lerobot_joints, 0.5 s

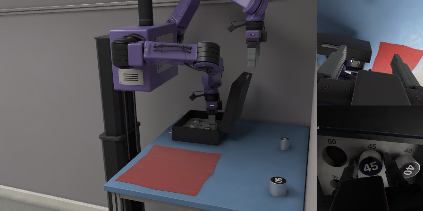R joints 89 -9 62 95 65 73 -109, 299 118 46, 0 0 -100, 25 -97 0, 53. L joints 150 -8 34 83 12 -81 60, 492 2 363, 0 0 -100, 0 -100 0, 94. Torso joints 816. Base. Camera 667 -1396 608, -37 89 -28, 93 37 -5
{"right_j1.pos": 88.8, "right_j2.pos": -9.3, "right_j3.pos": 61.9, "right_j4.pos": 95.4, "right_j5.pos": 65.3, "right_j6.pos": 73.4, "right_j7.pos": -108.9, "right_grip.pos": 57, "left_j1.pos": 150.4, "left_j2.pos": -7.5, "left_j3.pos": 33.7, "left_j4.pos": 83.1, "left_j5.pos": 12.1, "left_j6.pos": -81.1, "left_j7.pos": 60.3, "left_grip.pos": 100, "t1.pos": 816.4, "forward.pos": 0.0, "left.pos": 0.0, "turn_left.pos": 0.0}

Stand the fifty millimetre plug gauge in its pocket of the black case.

{"right_j1.pos": 92.9, "right_j2.pos": -5.5, "right_j3.pos": 64.8, "right_j4.pos": 101.0, "right_j5.pos": 66.7, "right_j6.pos": 75.7, "right_j7.pos": -109.4, "right_grip.pos": 57, "left_j1.pos": 150.5, "left_j2.pos": -7.5, "left_j3.pos": 33.8, "left_j4.pos": 82.9, "left_j5.pos": 12.2, "left_j6.pos": -81.3, "left_j7.pos": 60.4, "left_grip.pos": 100, "t1.pos": 815.3, "forward.pos": 0.0, "left.pos": 0.0, "turn_left.pos": 0.0}
